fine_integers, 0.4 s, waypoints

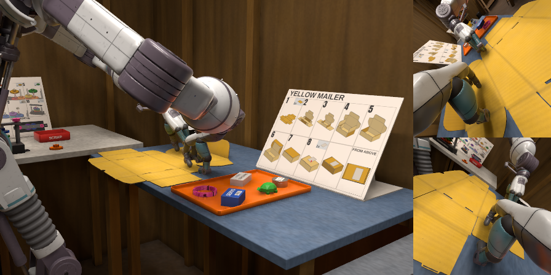R 476 -246 2, 1 13 -99, 0 99 13, 29, tips 24 24 132, 25 93 135, 8 54 93. L 561 -19 21, 25 -1 -97, -1 100 -1, 43, tips 19 -16 152, 21 -103 153, 9 -54 93. Base. Camera -242 -1340 362, 56 81 -19, 82 -57 0
47592,-24628,199,26,31225,2008,2948,2395,2364,13247,2461,9261,13529,836,5443,9332,56073,-1872,2138,-112,28912,-183,4255,1871,-1574,15158,2125,-10290,15307,860,-5449,9310,0,0,0

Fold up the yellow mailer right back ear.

47673,-23441,194,51,31206,3081,3052,2521,2221,13500,2468,9235,13515,834,5463,9270,56356,-1606,976,-151,28936,44,4979,1841,-1030,15172,2201,-10657,15349,860,-5425,9316,-2,2,1
